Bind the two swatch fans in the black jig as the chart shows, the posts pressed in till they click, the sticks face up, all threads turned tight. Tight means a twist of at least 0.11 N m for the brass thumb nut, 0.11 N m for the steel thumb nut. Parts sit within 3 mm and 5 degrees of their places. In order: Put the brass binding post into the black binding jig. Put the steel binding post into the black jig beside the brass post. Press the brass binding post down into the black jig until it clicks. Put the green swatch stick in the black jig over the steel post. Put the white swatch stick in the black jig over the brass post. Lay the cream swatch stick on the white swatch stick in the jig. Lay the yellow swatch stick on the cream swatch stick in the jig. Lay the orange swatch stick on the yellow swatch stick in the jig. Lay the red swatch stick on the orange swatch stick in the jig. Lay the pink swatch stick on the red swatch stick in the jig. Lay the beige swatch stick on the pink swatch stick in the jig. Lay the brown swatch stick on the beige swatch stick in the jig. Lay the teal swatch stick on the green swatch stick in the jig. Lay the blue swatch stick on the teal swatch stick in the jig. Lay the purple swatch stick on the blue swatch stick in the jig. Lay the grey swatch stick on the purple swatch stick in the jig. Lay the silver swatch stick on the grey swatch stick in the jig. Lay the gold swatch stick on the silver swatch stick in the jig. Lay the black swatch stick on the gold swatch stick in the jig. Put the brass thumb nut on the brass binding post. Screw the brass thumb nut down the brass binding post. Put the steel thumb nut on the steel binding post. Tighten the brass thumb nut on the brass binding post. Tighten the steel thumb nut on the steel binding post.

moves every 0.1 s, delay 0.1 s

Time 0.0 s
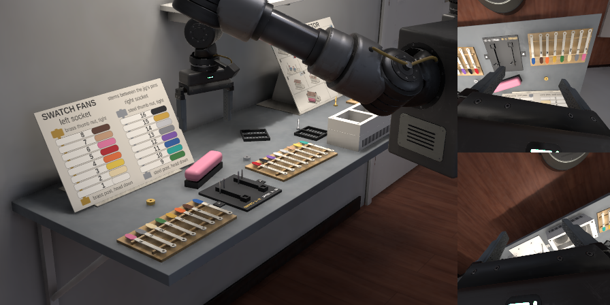C522 R664618724500600500417500445110e718533697 L486629613500600500417500444110e490546553

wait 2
R502499501
R505498503500501501500
R509497505501502502500
R513497506501503502500e514501493
R517496507501503503500e516500491
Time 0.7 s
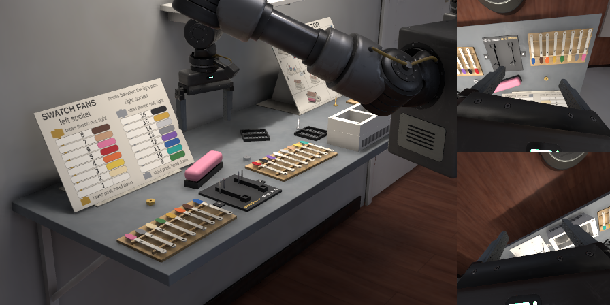C522 R666617726498600501416499446110e721534696 L486629613500600500417500444110e490546553

R520496509501503504500e519501489
R523496510501504504500e524505488
R526497510501504505500e526507487
R528498510501505506500e529510486
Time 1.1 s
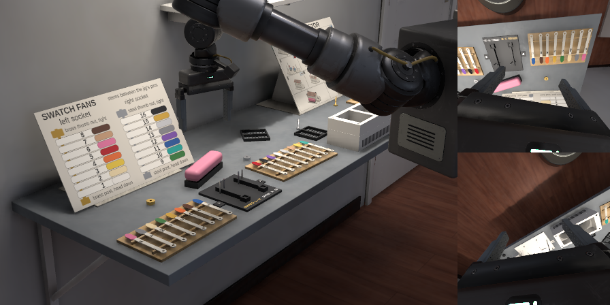C522 R673616729494600502414496450110e727534692 L486629613500600500417500444110e490546553

R530499509501504507500e531512485
R532502509501505507500e532516484
R531505508501504508500e532519484
R530510507501504509500e532524485
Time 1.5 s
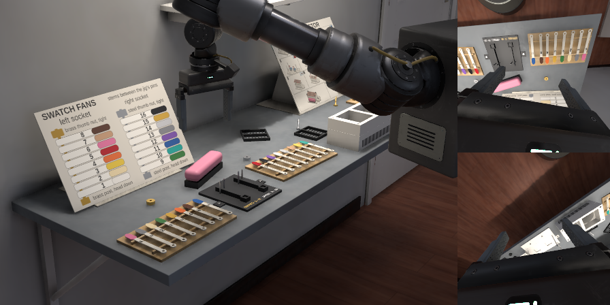C522 R686616733484599504411487456110e743541685 L486629613500600500417500444110e490546553

R528514506500503510500e531528486
R525518504500502511500e529532487
R520522504499500512500e526536490
R514526503499499512500e523540493
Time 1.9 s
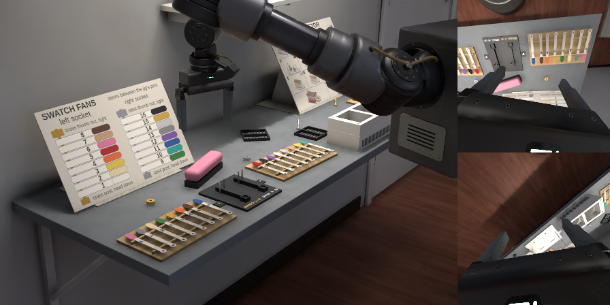C522 R695620735472596505412476459110e752550681 L486629613500600500417500444110e490546553

R507530503499498512500
R499532503500496512500e514544500
R491533503500494512500e508546505
R483534503500492512500e504547509
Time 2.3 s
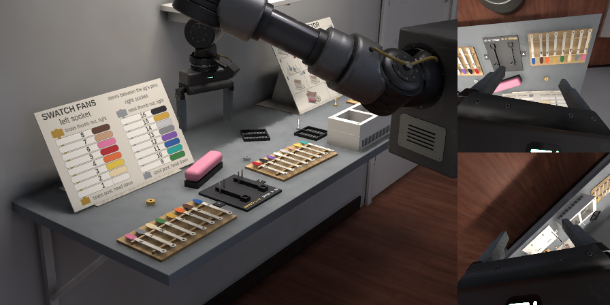C522 R699631736456590502419461456110e760566680 L486629613500600500417500444110e490546553

R475534504500490512500e498546515
R467532504501488512500e491542518
R461529504502487511500e485539521 Le500500499
R455525504503485509500e479534524
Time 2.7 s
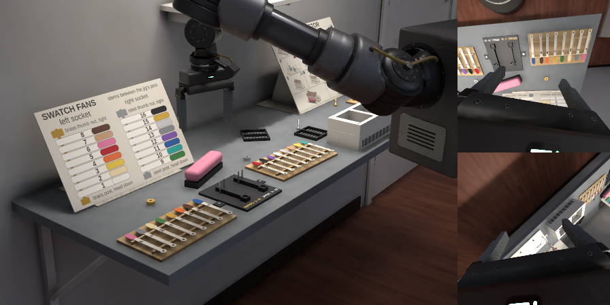C522 R688646738440580494435447445110e757588687 L486629613500600500417500444110e490546553

R450520505505484508500e474529528
R448517505506483507500e470522530
R449513505506483505500e467515529
R450508506507484503500e465506531
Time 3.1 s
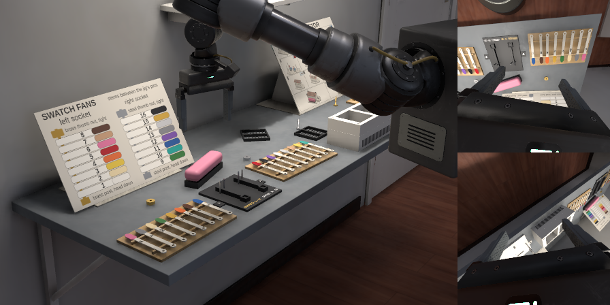C522 R669654739434574485455445430110e746597698 L486629613500600500417500444110e490546553

R452505506508484501500e463501530
R456502507508485499500e462494528
R462500509509486497500e463489525
R468498512509488495500e464482522
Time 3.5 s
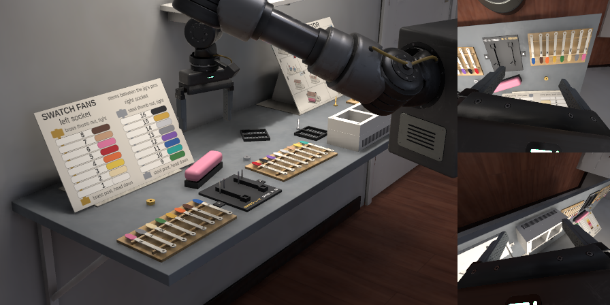C522 R651656742437575478472452417110e731596709 L486629613500600500417500444110e490546553

R475498515509491493500e466480520
R483496517508495491500e469478516
R491496520508498489500e472476513
R498496523508500487500e473473511
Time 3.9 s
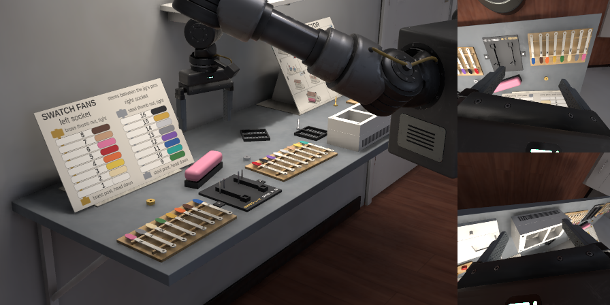C522 R642655747446582480478463410110e721590714 L486629613500600500417500444110e490546553

R504495525508503486500e477472508
R509492526508505486500e480472505
R513491525508506487500e483474503
R515490524507506488500e484477502
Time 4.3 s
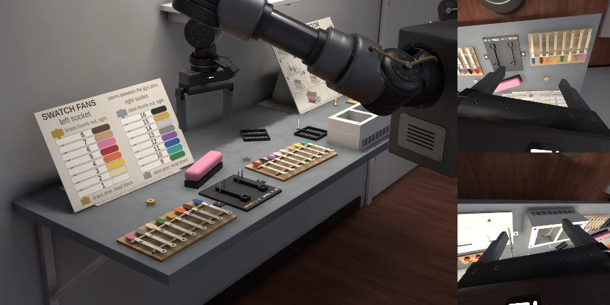C522 R642653756461591490471477407110e711579717 L486629613500600500417500444110e490546553

R515489523507506490500e487480501
R514488521507506491500e489481500
R513488518506506492500e492483499
R512490515505505494500e493486499
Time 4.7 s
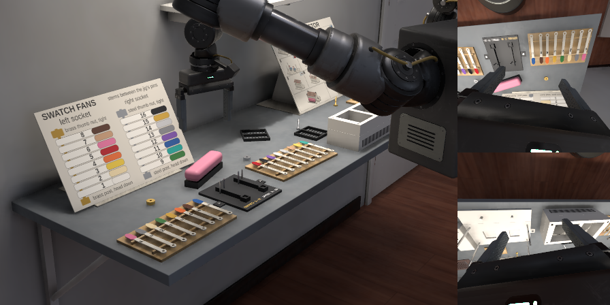C522 R649648766475597503460493409110e705569718 L486629613500600500417500444110e490546553

R510492511504504495500e495490499
R507494508503502496500e496492499
R504496505
hold
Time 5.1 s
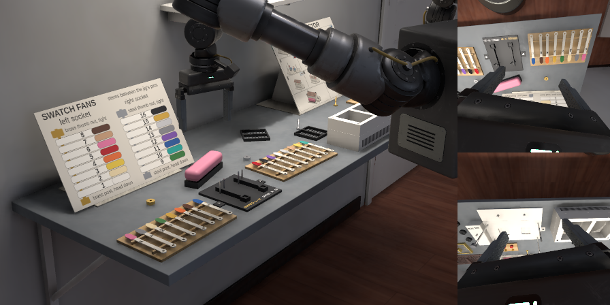C522 R652645770481598509456500410110e704566717 L486629613500600500417500444110e490546553

hold
hold
B501500500
B508500500
B521500500
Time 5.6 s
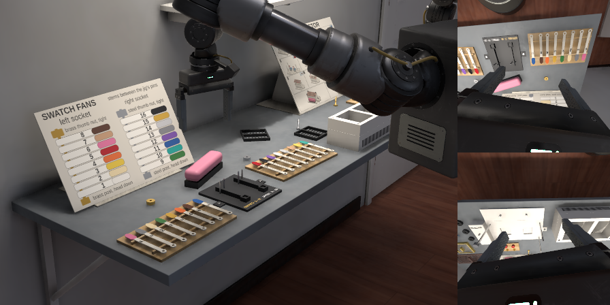C522 R652645771481598509456500410110e704566717 L486629613500600500417500444110e490546553

B535500500
B547500501
B556500501
B563500501
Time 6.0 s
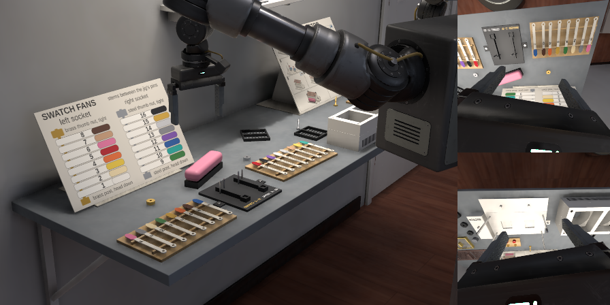C522 R643645784481598509456500410110e693566733 L477629626500600500417500444110e479546569

B564500501
B563500501
B558500501
B550500500
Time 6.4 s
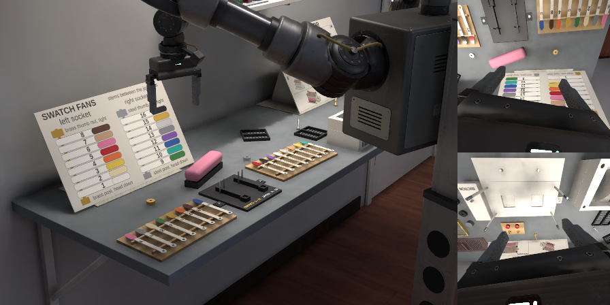C522 R630646803481598509456500410110e682566750 L464629645500600500417500444110e468546585

B539500500
R501498498 B525500500
hold
hold
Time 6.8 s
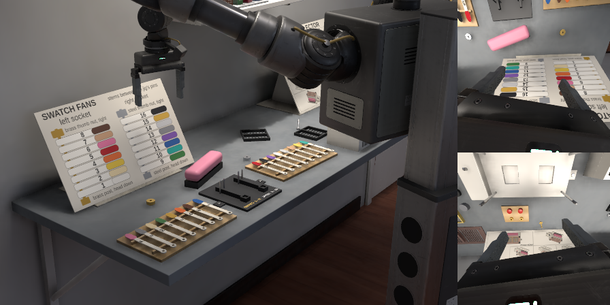C522 R620646818482598508456500410110e671566764 L454629660500600500417500444110e458546600

hold
hold
hold
hold
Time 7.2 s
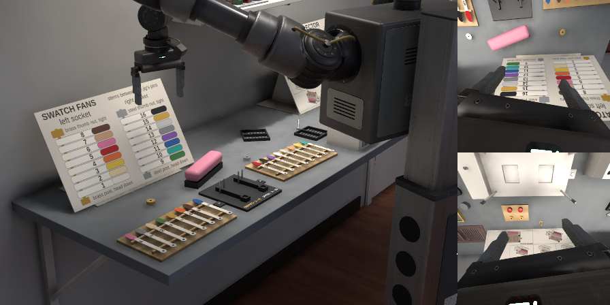C522 R620645817481598509456500410110e672566764 L455629658500600500417500444110e459546599

hold
hold
R496504500500501500460
R491512503500503500460
